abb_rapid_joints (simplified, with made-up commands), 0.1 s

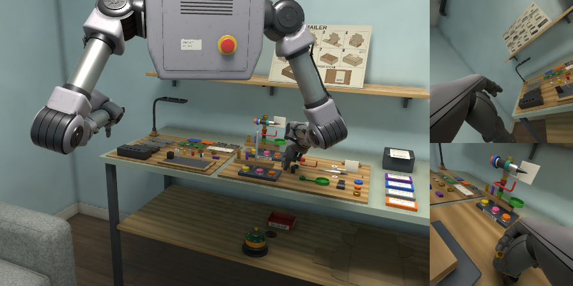R joints -12 27 92 37 -40 11, 420 -396 811, 5 29 -96, 98 -17 0, 12, tips 15 33 124, 22 60 125, 5 60 125, -11 40 65, -27 38 59. L joints -44 21 136 -17 -27 34, 339 310 1030, 50 0 -86, -86 0 -50, 96, tips 15 12 123, 26 -105 124, 5 -106 125, -16 -106 122, -40 -102 103. Torso joints 651. Base. Camera -1011 89 1377, 95 -12 -30, -12 -99 2
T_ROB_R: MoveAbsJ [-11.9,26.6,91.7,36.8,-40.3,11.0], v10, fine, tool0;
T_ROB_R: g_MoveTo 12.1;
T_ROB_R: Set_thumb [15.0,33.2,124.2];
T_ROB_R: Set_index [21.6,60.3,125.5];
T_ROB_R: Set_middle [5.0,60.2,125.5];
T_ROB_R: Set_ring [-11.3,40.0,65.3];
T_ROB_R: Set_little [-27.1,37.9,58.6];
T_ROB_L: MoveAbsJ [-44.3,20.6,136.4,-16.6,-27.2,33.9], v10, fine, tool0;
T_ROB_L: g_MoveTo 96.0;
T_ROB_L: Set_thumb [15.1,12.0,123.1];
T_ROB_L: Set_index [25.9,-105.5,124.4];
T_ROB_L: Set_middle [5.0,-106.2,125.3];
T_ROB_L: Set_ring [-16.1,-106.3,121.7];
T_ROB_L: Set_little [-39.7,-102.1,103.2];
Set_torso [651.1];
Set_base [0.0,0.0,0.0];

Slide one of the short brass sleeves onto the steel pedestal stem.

T_ROB_R: g_MoveTo 0.0;
T_ROB_R: Set_thumb [15.8,46.1,120.5];
T_ROB_R: Set_index [21.6,55.9,123.7];
T_ROB_R: Set_middle [5.0,55.4,122.7];
T_ROB_R: Set_ring [-11.3,39.7,62.7];
T_ROB_R: Set_little [-27.1,37.9,55.6];
T_ROB_L: Set_thumb [15.0,12.0,123.1];
T_ROB_L: Set_little [-39.7,-102.0,103.2];
Set_base [0.2,0.1,0.0];
